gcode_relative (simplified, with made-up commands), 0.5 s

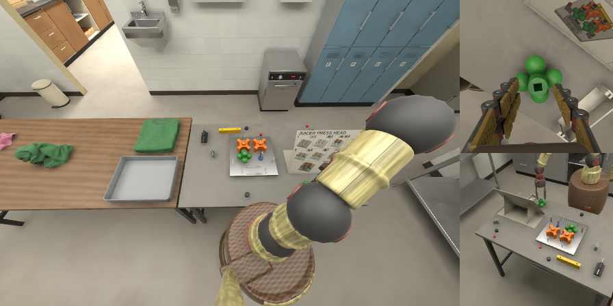R 174 -430 902, 0 0 -100, 28 -96 0, 54. Base. Camera 38 161 1741, 51 -20 -84, -37 -93 0

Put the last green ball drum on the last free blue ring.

G91 G1 X-1.2 Y-3.0 Z-31.0 A0.1 B0.1 C0.0 S24.8
